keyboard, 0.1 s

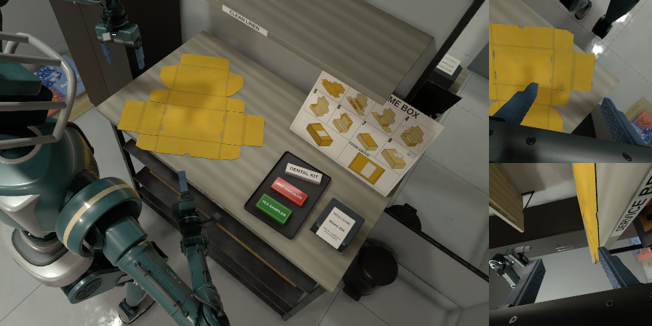R -97 1022 537, -23 1 97, 2 100 0, 76. L -286 825 838, 7 99 -14, -97 10 23, 90. Base. Camera 1095, 8 85 51, 100 -9 0

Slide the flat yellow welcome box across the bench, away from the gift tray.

R> a12 f15 w6 x35 L> d16 f16 w6 k2 q6 l1
